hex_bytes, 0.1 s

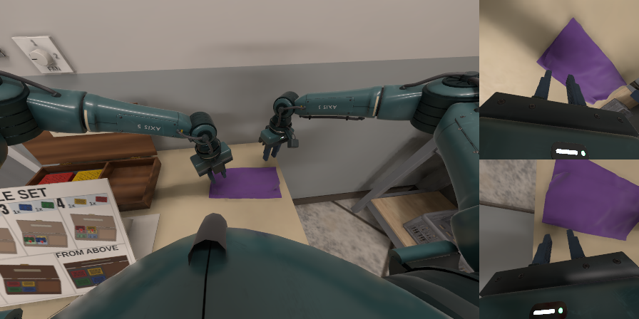R 115 442 419, -9 100 -2, -85 -9 -52, 30. L -72 441 319, 9 100 3, 85 -9 52, 30. Base. Head -8 48. Camera 525, 0 74 67, 100 0 0

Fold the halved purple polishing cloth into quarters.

7AF8DB80381B85493FB9479C8DC80682487A93CBB2800800800800800
